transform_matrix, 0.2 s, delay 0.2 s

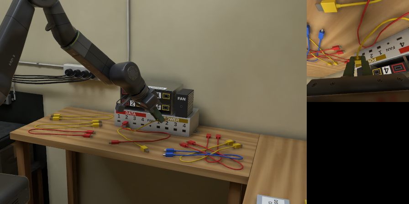R 489 -465 92, 43 -45 -78, 72 70 0, 16. Camera -706 -683 494, 94 19 -27, 20 -98 2
matrix: -0.545 0.718 0.432 0.489 0.563 0.696 -0.446 -0.465 -0.621 0.000 -0.784 0.092; gripper: 0.016

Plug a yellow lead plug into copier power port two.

matrix: -0.686 0.490 0.538 0.494 0.383 0.872 -0.304 -0.467 -0.618 -0.003 -0.786 0.076; gripper: 0.000
